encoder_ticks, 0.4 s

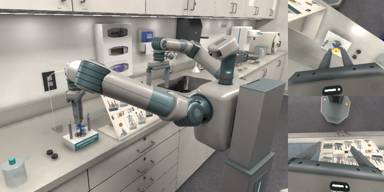R joints 116 6 -79 101 -62 98 -81, 435 79 235, 0 0 -100, 0 100 0, 128. L joints -23 121 18 96 117 -80 62, 524 546 132, 0 0 -100, -73 68 0, 37. Torso joints 636. Base. Camera -455 902 615, 73 -59 -34, -63 -78 0
3364,2120,1154,3195,1341,3163,1127,128,1783,3422,2258,3144,3382,1143,2756,37,636,0,0,2048

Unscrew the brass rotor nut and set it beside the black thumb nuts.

3364,2120,1154,3195,1342,3163,1127,128,1738,3376,2355,3141,3337,1084,2075,37,636,0,0,2048
